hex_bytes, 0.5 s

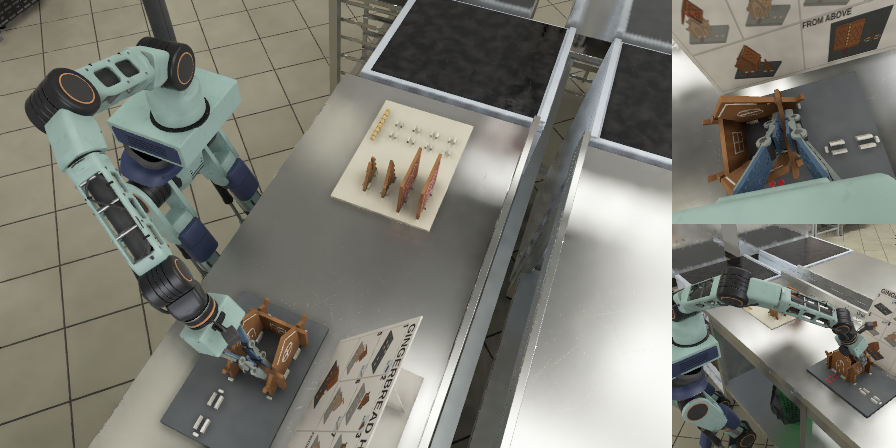R -152 1012 367, 46 86 -20, -41 1 -91, 6. Base. Camera 1092, 0 82 57, 100 0 0

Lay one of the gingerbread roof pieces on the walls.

7FC8018087F68017F8CCB800800800
